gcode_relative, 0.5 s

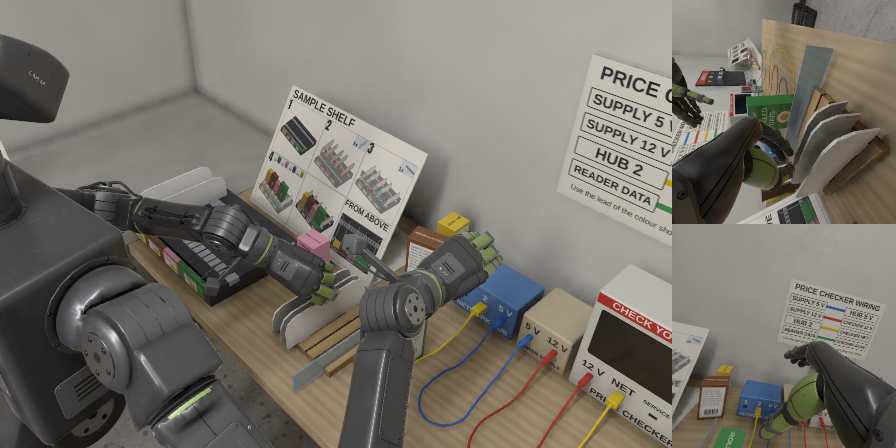R 482 -370 262, 64 26 -73, 76 -35 54, 96, tips 15 -12 123, 21 106 124, 4 106 125, -13 107 122, -28 104 102. L 457 -139 95, 71 -10 -70, 17 98 3, 9, tips 15 -35 124, 24 -59 126, 6 -59 125, -10 -41 66, -21 -39 59. Base. Camera -190 -676 887, 63 49 -61, 62 -79 0

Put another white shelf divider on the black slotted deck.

T2 G91 G1 X-0.1 Y0.2 Z-7.3 A0.5 B0.0 C-0.2 S8.7
